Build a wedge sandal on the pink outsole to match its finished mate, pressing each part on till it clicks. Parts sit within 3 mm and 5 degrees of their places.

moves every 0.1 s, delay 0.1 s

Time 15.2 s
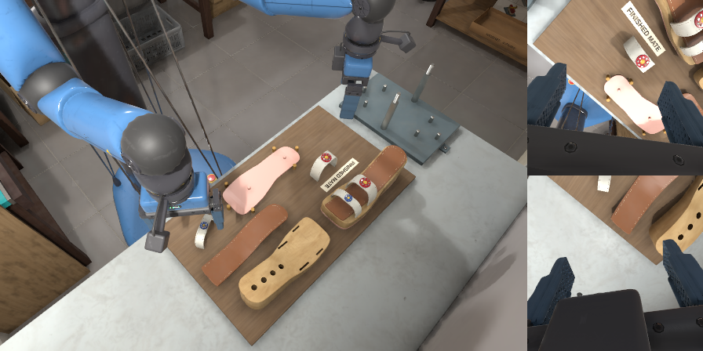C559 R469647313502600498599498510094e410614362 L547648388502600498485498401094e486607439

hold
R502500500500501500500 L500498501
R505500499499502500491 L501496504499499499500
R512500498498506501500 L504492509498498497500
R519500497497511502500 L507488515497496494500
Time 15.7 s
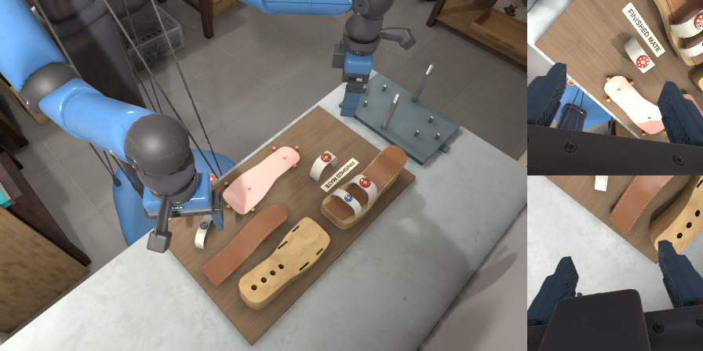C559 R471647312502600497600498507085e410613362 L548647389503600497486497401094e486608439

R526501496496516503500 L510482521496494492500
R532501495494520504500 L513478526494492490500
R534501495492523504500 L514478528493491488500
R534500495492525504500 L514480528493491489500
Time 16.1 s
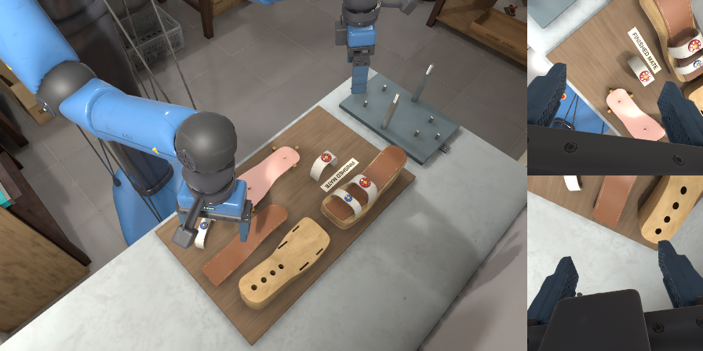C559 R483648310495599490598503481085e420611358 L553638399517598490496490401094e482610445

R533501494492525504500 L512485525494493492500
R533501493491524503500 L510492519496496494500
R532503494491523503500 L506497513498498496500
R531505493491521503500 L503500508
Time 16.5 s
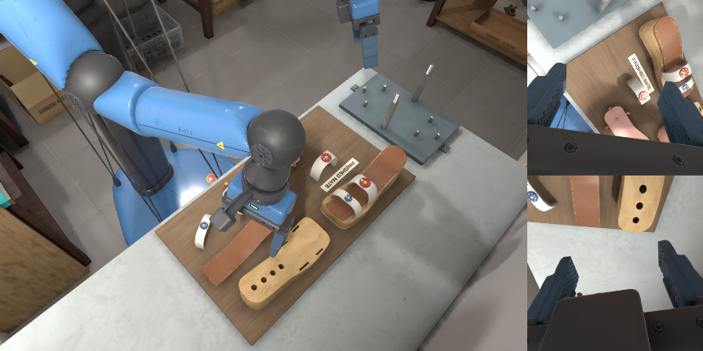C559 R498649307483597482584504445085e435603355 L558633408529594484503482402094e478613452

R526506494493517502500 L501501504
R518507496495512501500
R510507497497507500500
R504505498498503500500
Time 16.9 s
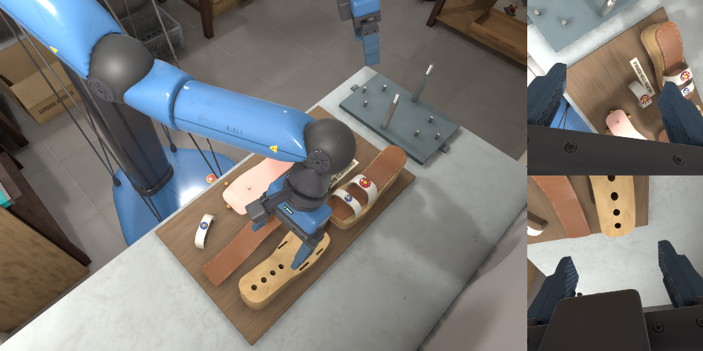C559 R508652305475594477569501427085e449593351 L558633410530594484503482402094e477613453

R501502499
hold
hold
hold
R500501500
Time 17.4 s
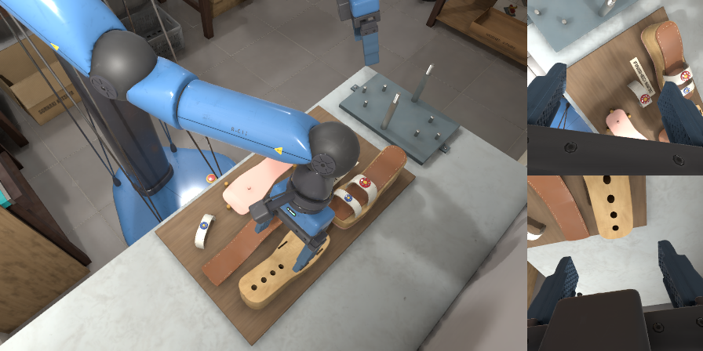C559 R508653305475594477568500426085e451591351 L558633410530594484503482402094e477613453

R500505500e499505500 L500505500e500505500
R499511500e499513500 L500512500e500512500
R499519500e499519500 L500519500e500518500
R500525499e500520499 L500524500e498521501
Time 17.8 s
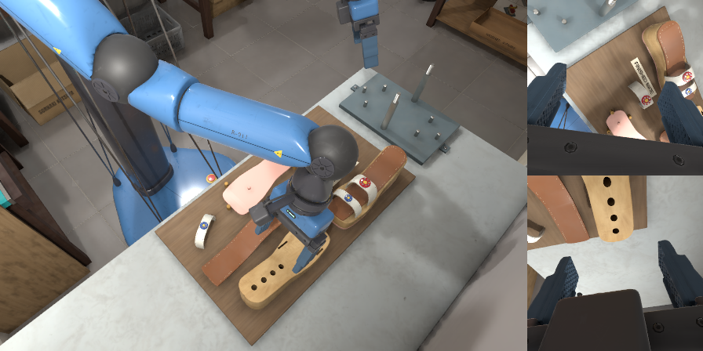C559 R508656305475594477568500426085e450594351 L558636410530594484503482402094e477616453

R501525499e501520499 L500525500e498521501
R500521500e500521500 L500522500e499521500
R500519501e499521500 L500520500e500521500
R499521501e500521500 L499520500e500521500
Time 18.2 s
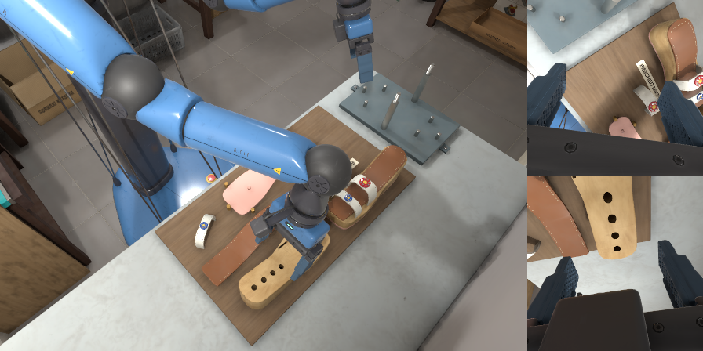C559 R508666304475594477568500426085e451603351 L558646410530594484503482402094e476625453

R499521500e500521500 L499520500e500521500
R500519500e500521500 L500519500e501520500
R500515500e499521500 L500515500e502520499
R500508500e499516500 L500508500e503514499
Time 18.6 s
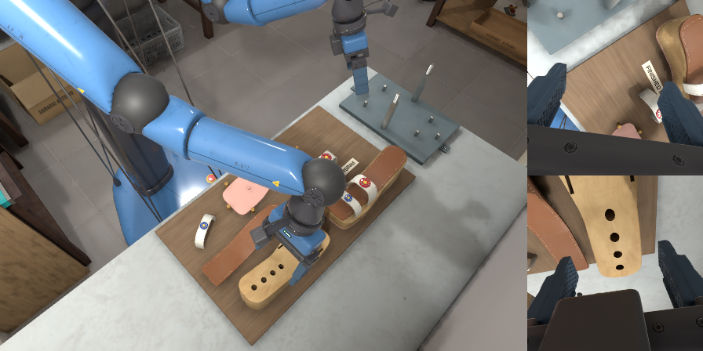C559 R508675305475594477568500426085e451612351 L558655410530594484503482402094e476634453

hold
hold
hold
hold
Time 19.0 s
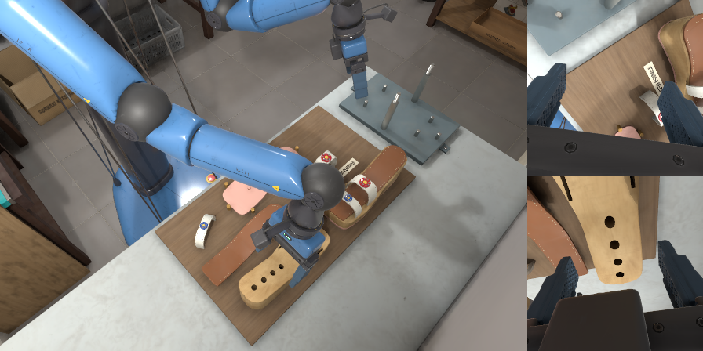C559 R508677304475594477568500426085e450616351 L558657410530594484503482402094e477638453

R500501500
R499506498
R496513497
R493523494
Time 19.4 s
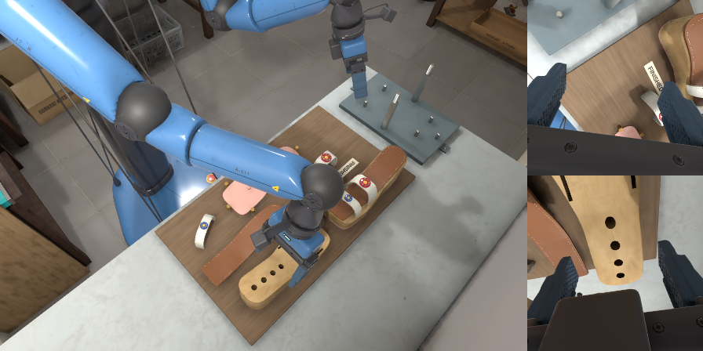C559 R508678305475594477568500426085e450616351 L558657410530594484503482402094e477638453

R491530493
R492529493501500499500
R494524494
R496515496
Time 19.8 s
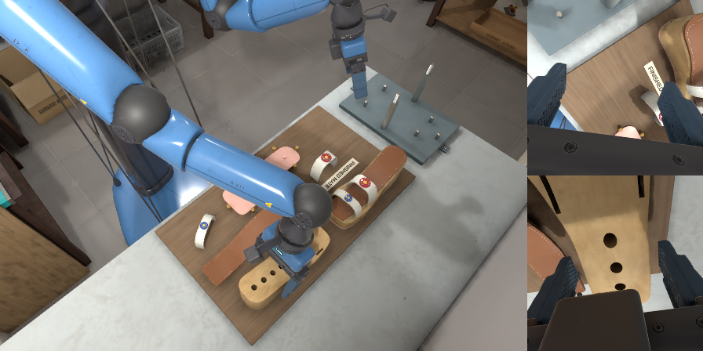C559 R505690302475594477568500426085e450616349 L558657410530594484503482402094e477638453

R498507498
hold
R500500500
R500500500500500500460
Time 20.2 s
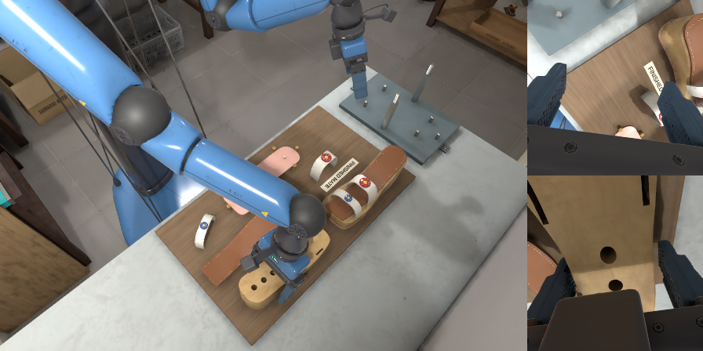C559 R504694300475594478568500426085e450615348 L558657410530594484503482402094e477638453

R500500500500500500460
R500500500499500500460
hold
R500500501500500500460
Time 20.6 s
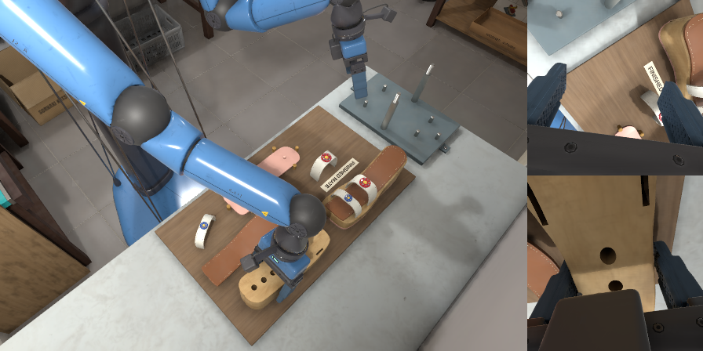C559 R504695300475594477568500426070e450615348 L558657410530594484503482402094e477638453

R500499500500500500490
R500499500500500500490
R500499500500500500490
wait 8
R500498500
hold
hold
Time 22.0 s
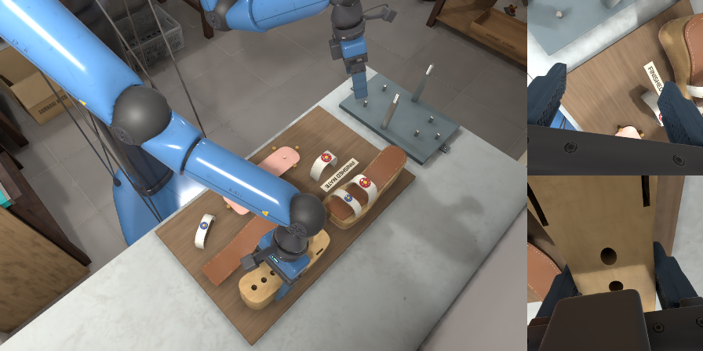C559 R504694300475594477568500426068e450615348 L558657410530594484503482402094e477638453

hold
R500496501500501499500
R500491501500503497500
R500485503499507494500
R501479506498512491500
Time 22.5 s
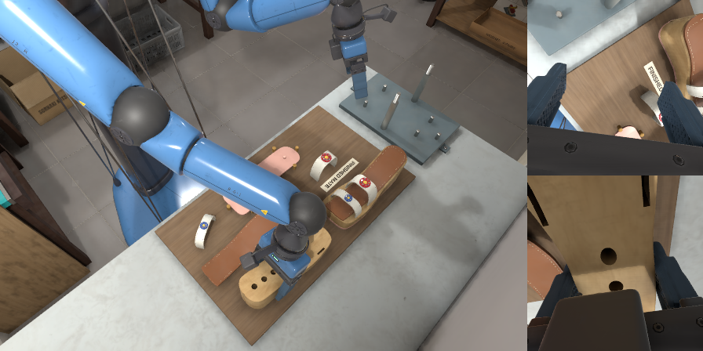C559 R504693300476594477566498425068e449616348 L558658410530594484503482402094e477638453

R502475511498517487500
R503474515499522484500
R503477519500525483500
R504481522500525483500
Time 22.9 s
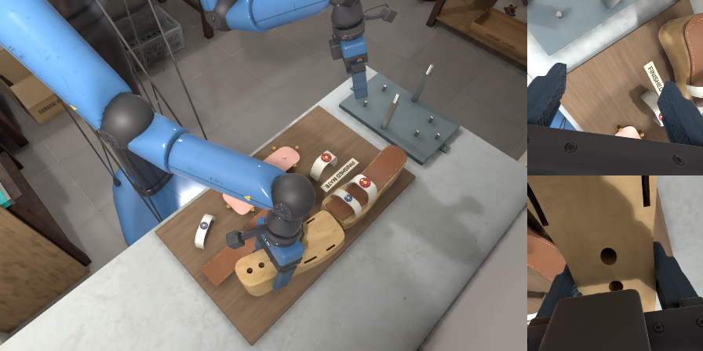C559 R505683305489597479543486411068e440624353 L558657410530594484503482402094e477638453

R504487525501526483500
R504490526503527483500
R504493526505527484500
R504494526506527485500
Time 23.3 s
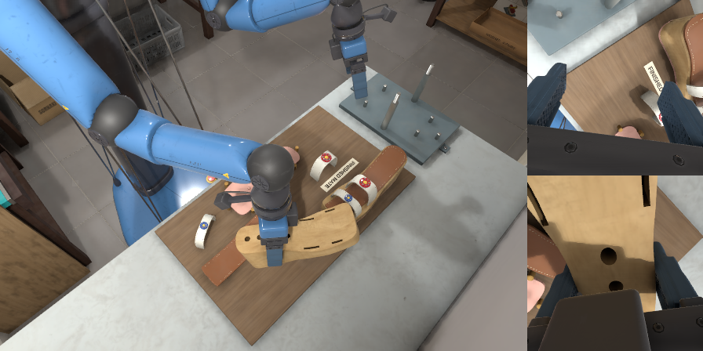C559 R506677314504598481506480402068e431631359 L558657410530594484503482402094e477638453

R504496526507527485500
R503497526509527486500
R503499526510527488500
R503499526511527489500
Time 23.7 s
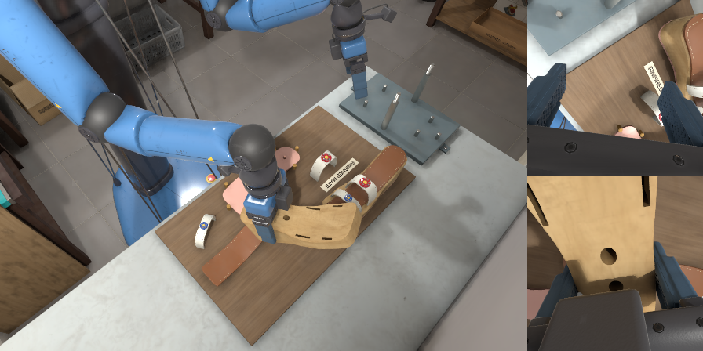C559 R508675327521597486457496410068e423635364 L558657410530594484503482402094e477638453

R502500526512528490500
R502500526513528492500
R502501526514527493500
R501501526515527495500
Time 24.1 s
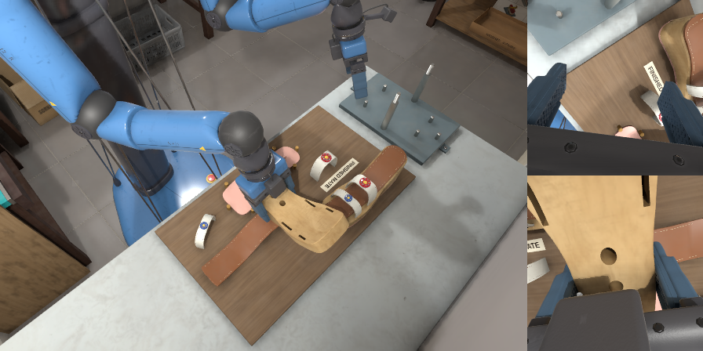C559 R510675338531595492425519437068e418637368 L558657410530594484503482402094e477638453

R502501527516527497500
R502501527516527498500
R501502528516527500500
R500502528516527502500
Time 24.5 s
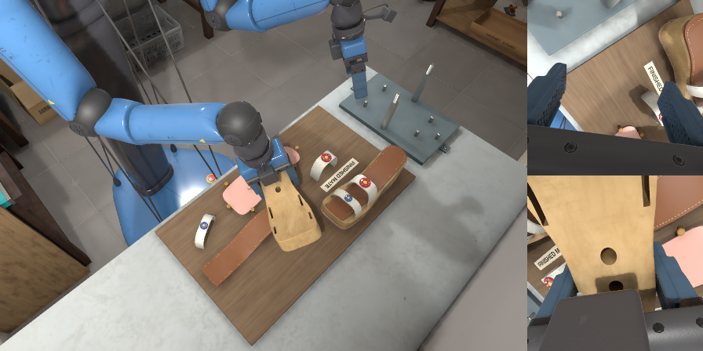C559 R511676348534594500409532473068e415638370 L558657410530594484503482402094e477638453

R500503528516527503500
R500504529516527504500
R500506531516527506500
R501508531515526507500
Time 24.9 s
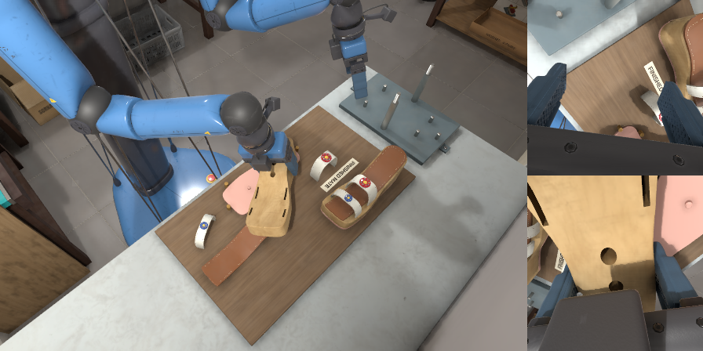C559 R511678362532594510408529526068e415638372 L558657410530594484503482402094e477638453

R501510529514524507500
R500513527513522507500
R499514521510518507500
R499513514507512505500
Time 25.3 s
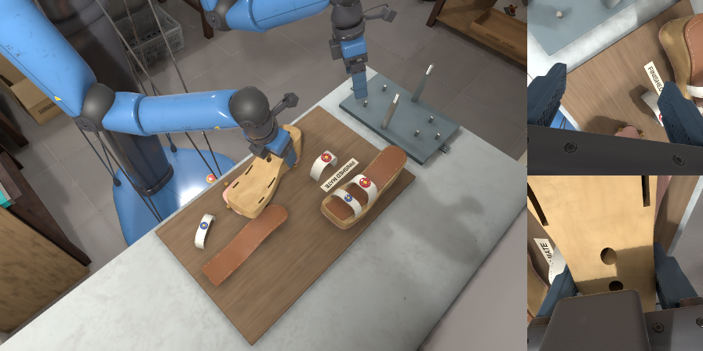C559 R511683375528594520423509563068e416638373 L558657410530594484503482402094e477638453

R500510507504507503500
R499506503502503502500
R499502500
hold
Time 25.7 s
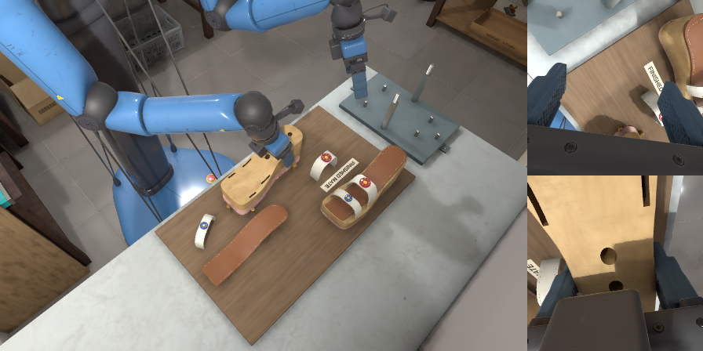C559 R511688380525594524431500572068e417638374 L558657410530594484503482402094e477638453

R500499500
hold
R500499500
R500501500499501500500
R501503499
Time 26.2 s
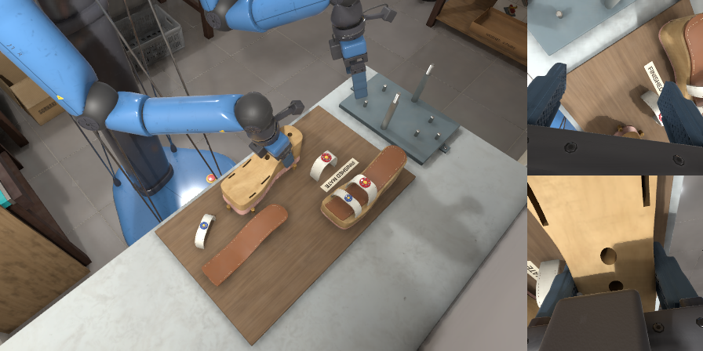C559 R511688379525594524431500572068e417637374 L558657410530594484503482402094e477638453

R500505500
R500506500
R499507500
R500505500
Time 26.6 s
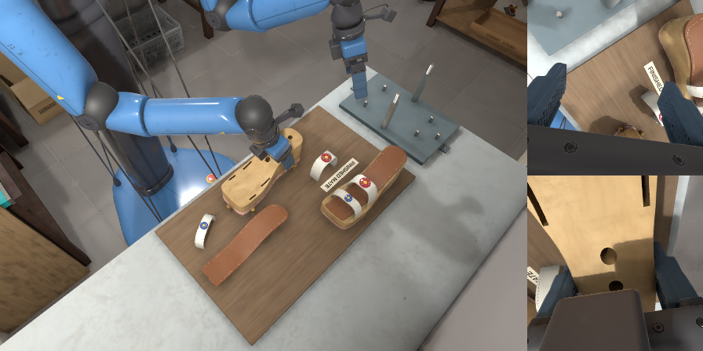C559 R512691379525594523432500573068e417637374 L558657410530594484503482402094e477638453

R500503500
hold
hold
hold
R499502500
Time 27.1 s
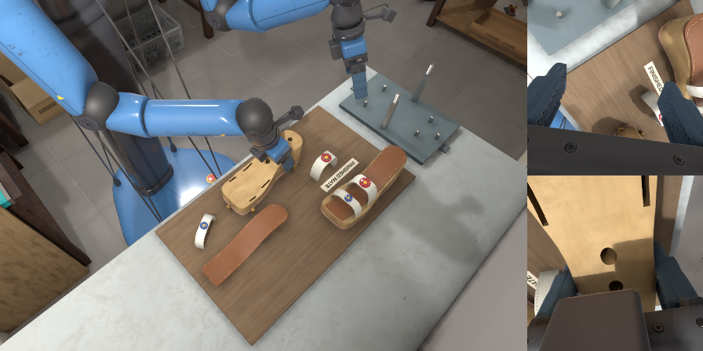C559 R512693379525594523432500573068e417637374 L558657410530594484503482402094e477638453

R499506500
R499509500
R499512500
R499512500
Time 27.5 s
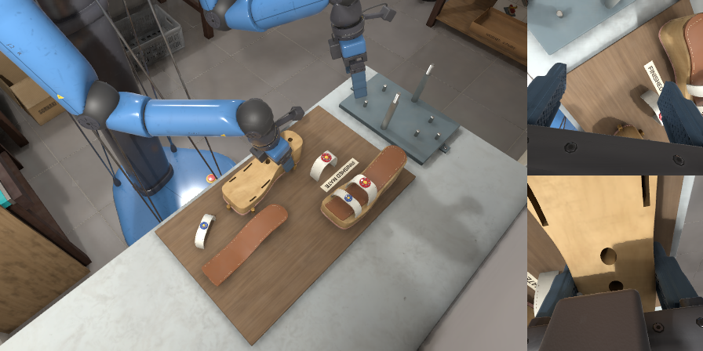C559 R512693379525594523432500573068e418637374 L558657410530594484503482402094e477638453

R499512500
hold
hold
R499506500
R499501500500500500510
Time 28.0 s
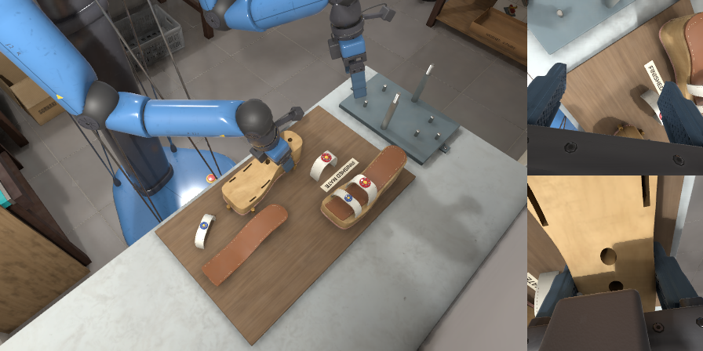C559 R512693379525594523432500573068e418637374 L558657410530594484503482402094e477638453

R499500500
hold
hold
hold
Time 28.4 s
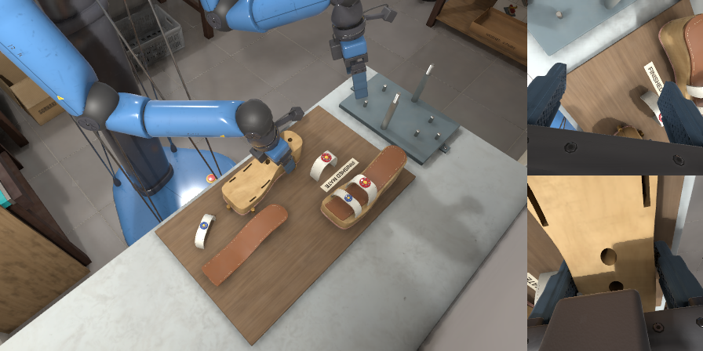C559 R512693379525594523432500573078e417638374 L558657410530594484503482402094e477638453

hold
R500499500
R500496500
R499492499
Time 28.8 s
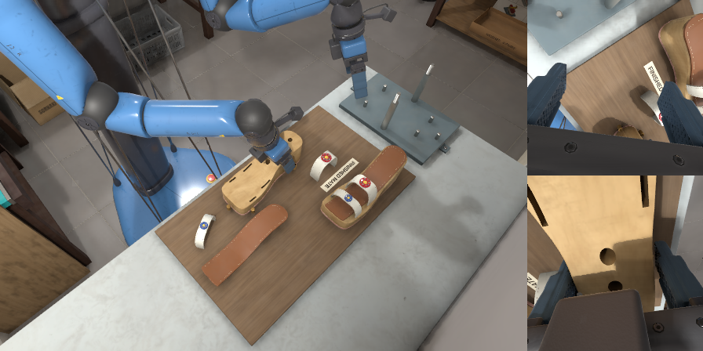C559 R511693379525594523432500573078e417638374 L558657410530594484503482402094e477638453

R497483497
R495473493499500501500
R492467486
R490465479499500502491
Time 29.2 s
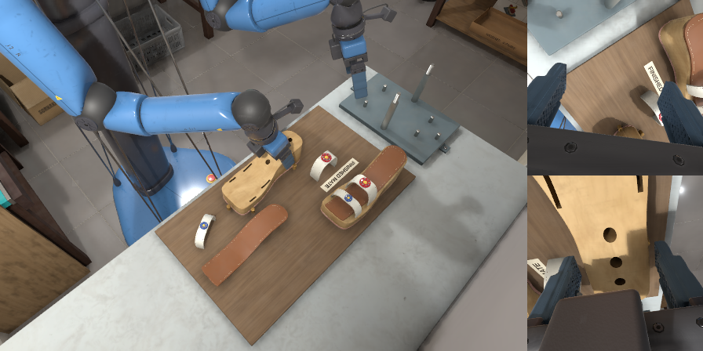C559 R510686378525594523432501573078e417638374 L558657410530594484503482402094e477638453

R488471470498500503500
R488480461497500503500
R487491455497499503500
R487500452497499503500
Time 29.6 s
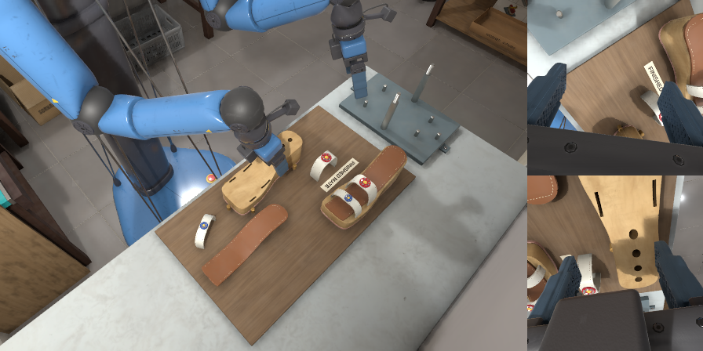C559 R505673365522595520432501573078e417637371 L558657410530594484503482402094e477638453

R487507451497500503500
R488511451497500503500
R489514455497500503500
R490516461498500503500
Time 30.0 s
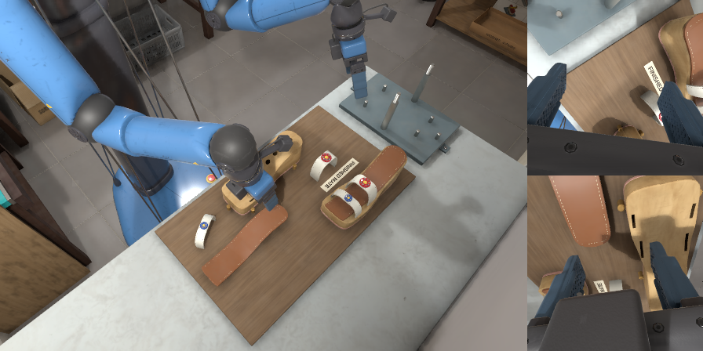C559 R499676341518597516431500573069e418637365 L558657410530594484503482402094e477638453

R493515471498500502500
R496512481
R498509490
R500505496
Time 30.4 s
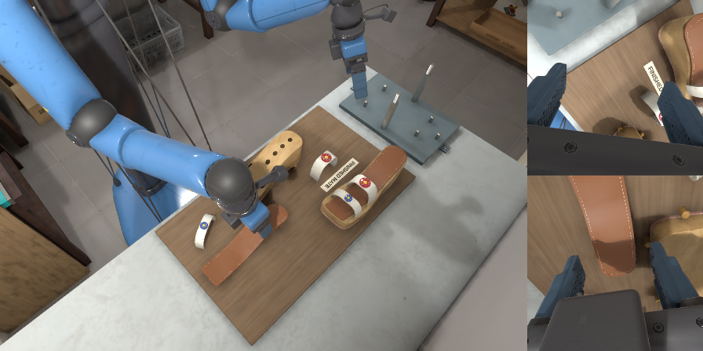C559 R496682330515598515431500572069e419636361 L558657410530594484503482402094e477638453

R500502499
hold
hold
R501505501
R502511502
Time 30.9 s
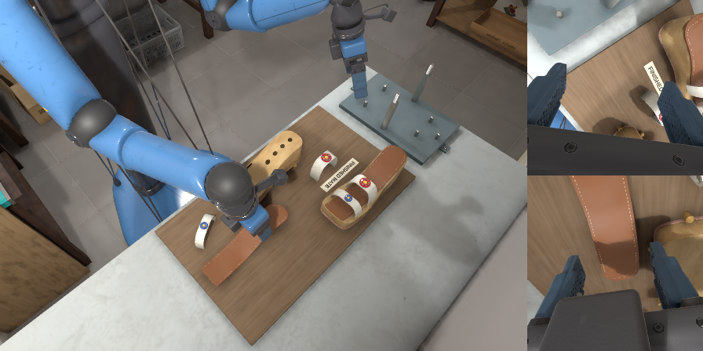C559 R496683329515598514431500573069e419636361 L558657410530594484503482402094e477638453

R503517503
R503522504
R503521503
R502516502
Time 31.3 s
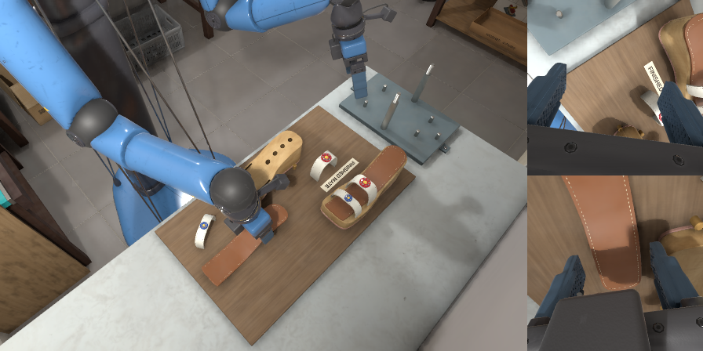C559 R498690330515598514431500573069e419636362 L558657410530594484503482402094e477638453

R502509501
R501505501
hold
hold
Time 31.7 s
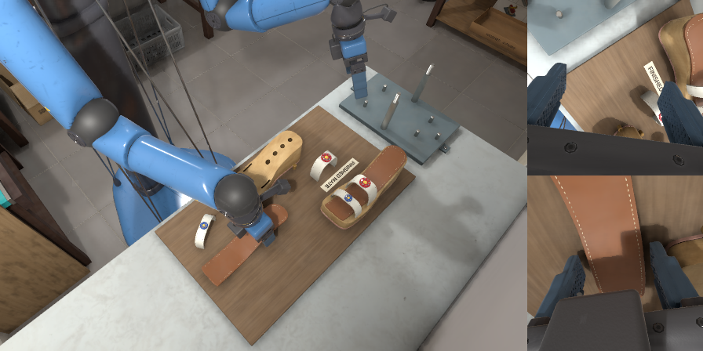C559 R498696331515598514431500573069e420636362 L558657410530594484503482402094e477638453

R500499500500500501460
R500500500500500501460
R500500500500500500460
hold
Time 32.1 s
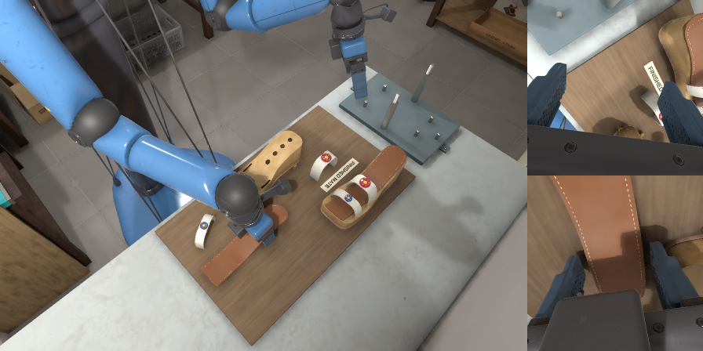C559 R498696331514598514431500573069e420635361 L558657410530594484503482402094e477638453

R500499500500500500460
R500499500500500500490
R500500500499500500490
R500500500500500500490
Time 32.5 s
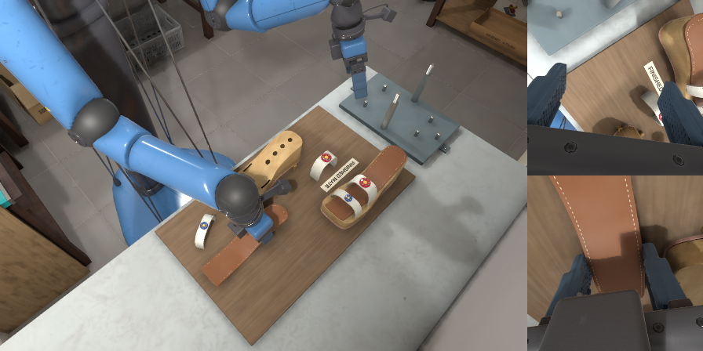C559 R498696331514598514431500573055e420635361 L558657410530594484503482402094e477638453

hold
hold
hold
hold
R499496501
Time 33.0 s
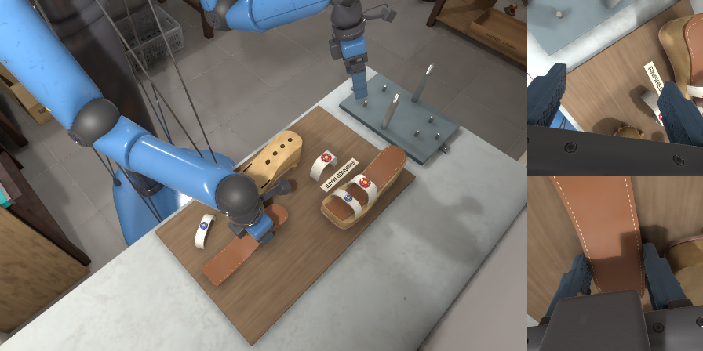C559 R498696331514598514431500573055e420635361 L558657410530594484503482402094e477638453

R500492502
R501485507500500499500
R503478513501500498500
R504474522503500497500
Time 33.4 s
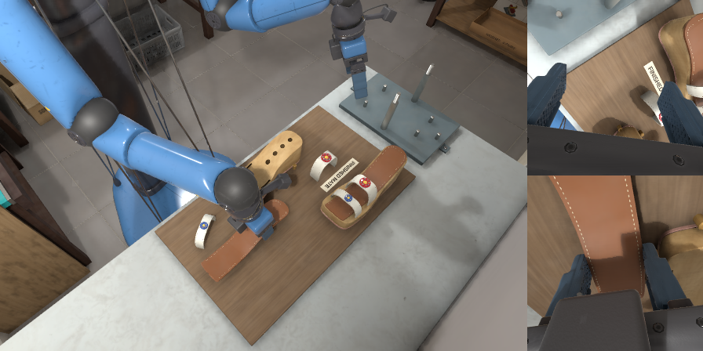C559 R499691333516598514431500573055e419636362 L558657410530594484503482402094e477638453

R506473531504500497500
R508477540504500497500
R510482545504500496500
R510487548505500495500
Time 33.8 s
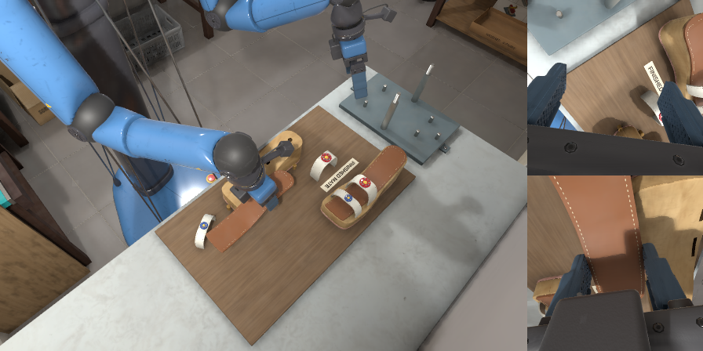C559 R502680348520596519431500573055e417637366 L558657410530594484503482402094e477638453

R510490548505500495500
R509494545504500496500
R508497540503500497500
R506501531503500497500
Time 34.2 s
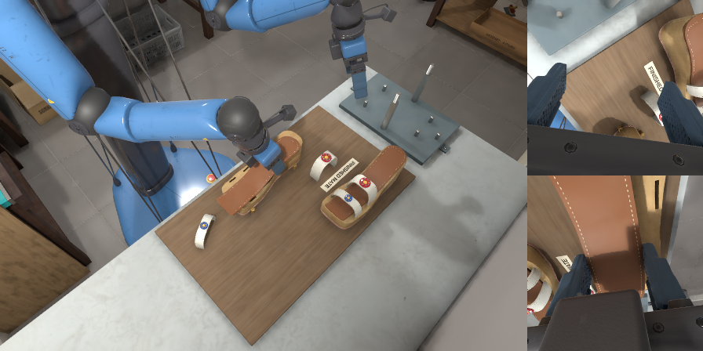C559 R506677368526593524432500573055e415638371 L558657410530594484503482402094e477638453

R504504520
R502505511
R501504504
R500502501
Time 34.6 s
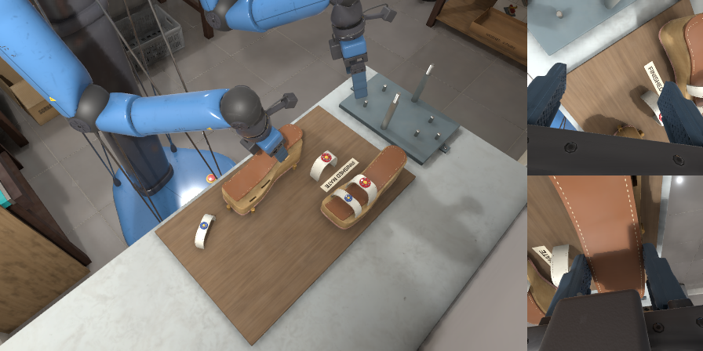C559 R508678376529592526432500573055e414638373 L558657410530594484503482402094e477638453

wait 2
R500500500
R500502499501500499500
R500504499
R499506500
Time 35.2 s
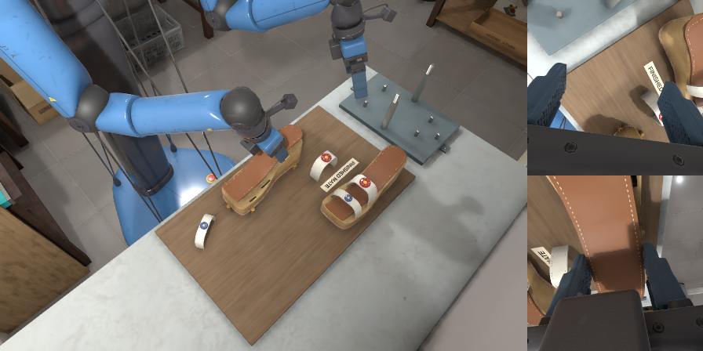C559 R508679376529592527432500573055e413638373 L558657410530594484503482402094e477638453

R500507500
R500507500
hold
hold
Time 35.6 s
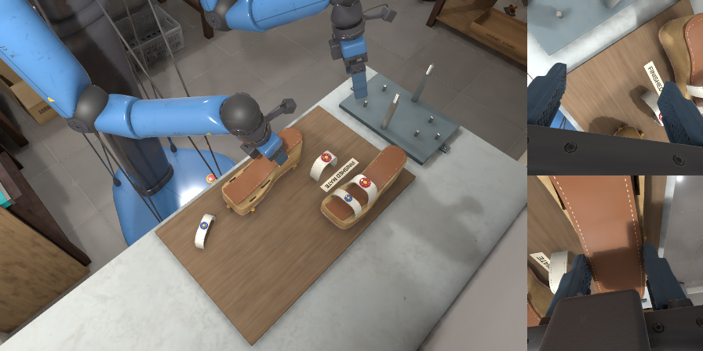C559 R508682376529592527432500573055e413639373 L558657410530594484503482402094e477638453

hold
R500503500
R500506500
R500507500
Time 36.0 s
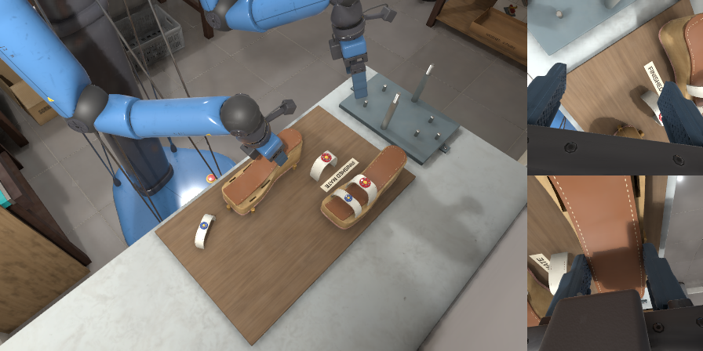C559 R508683376529592527432500573055e413639373 L558657410530594484503482402094e477638453

R500507500
R500510500
R500512500
R500512500
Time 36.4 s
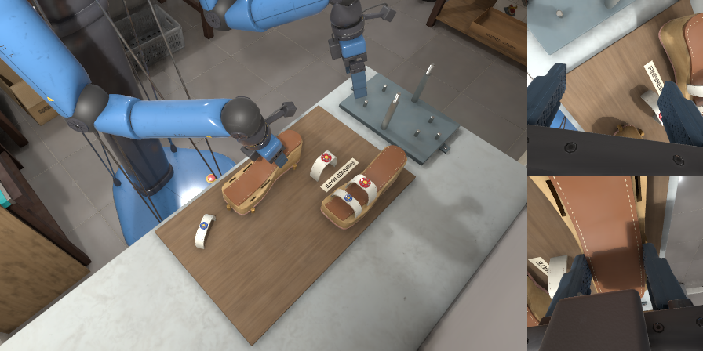C559 R508684376529592527432500573055e413638373 L558657410530594484503482402094e477638453

hold
hold
R500506500
R500501500499500501513
R500500500
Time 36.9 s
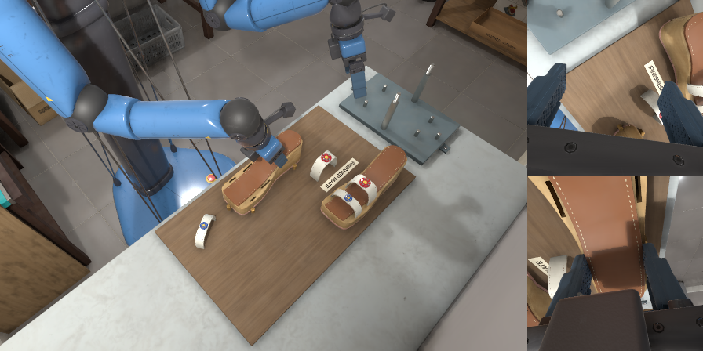C559 R508684376530591528432500573055e412639373 L558657410530594484503482402094e477638453

hold
hold
hold
hold
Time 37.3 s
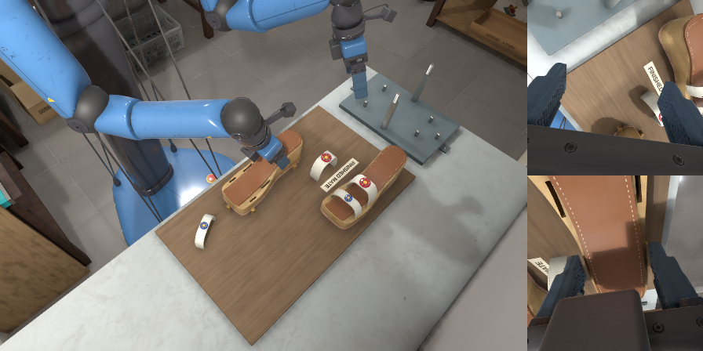C559 R508684376529592528432500573069e413639373 L558657410530594484503482402094e477638453

R500499500
R498496498499499500500
R496493495498499499500
R490490489494498498500
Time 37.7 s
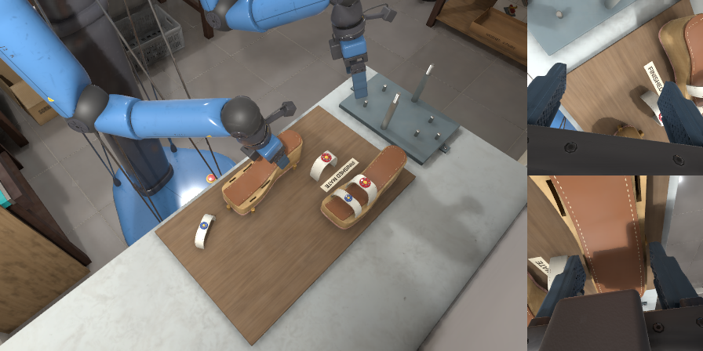C559 R508684376529592527431501572069e412639373 L558657410530594484503482402094e477638453

R484488481489495497471
R476488471484493496500
R471489464480491497500
R467492462477489502500
